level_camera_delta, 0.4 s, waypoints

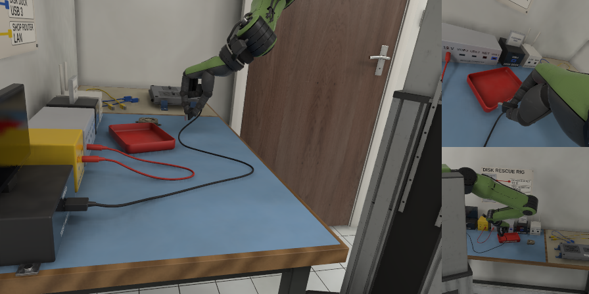R -53 173 757, -16 98 -9, -90 -11 42, 0, tips 17 36 124, 17 56 125, 6 45 63, -10 43 56. Base. Camera 268, 3 33 95, 100 -10 0

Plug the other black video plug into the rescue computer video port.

R521518448488456491500t501517494i501484493m500500500r500500500 B500500500
